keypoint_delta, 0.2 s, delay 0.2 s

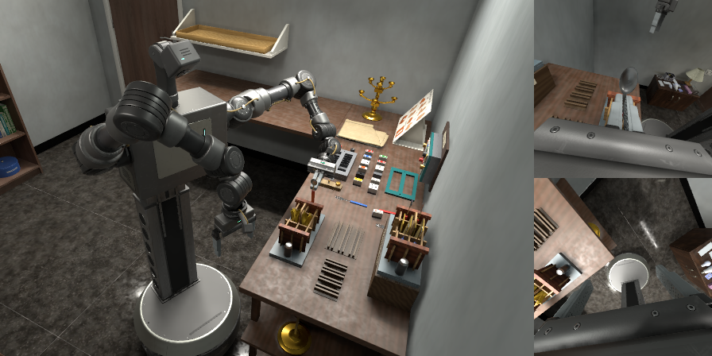R -53 760 714, 0 100 0, -75 0 -66, 110. L 238 812 1084, -37 36 -85, -92 0 40, 5. Base. Camera 1063, 3 58 81, 100 -6 0

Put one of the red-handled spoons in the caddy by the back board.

R499500500 L499516500505499499496499503 B500500500
